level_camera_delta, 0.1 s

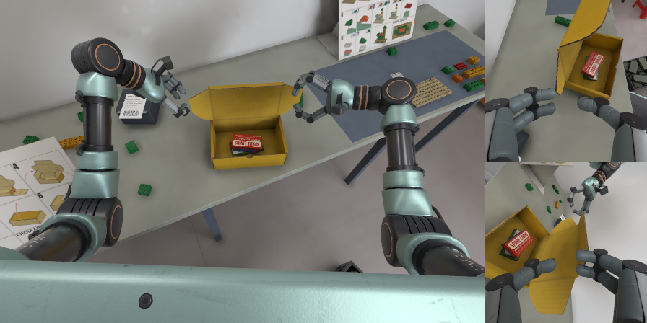R 135 471 463, -92 28 26, -16 -90 40, 26, tips 0 -22 129, 12 21 130, -12 21 131. L -162 493 477, 51 80 31, 39 11 -91, 28, tips 0 24 129, 12 -22 131, -12 -22 130. Base. Head 2 60. Camera 707, 0 87 50, 100 0 0

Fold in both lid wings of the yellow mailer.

R508502509473510489499t500500500i500500500m500500500 L500500500500500500501t500501500i500500500m500499500 B500500500
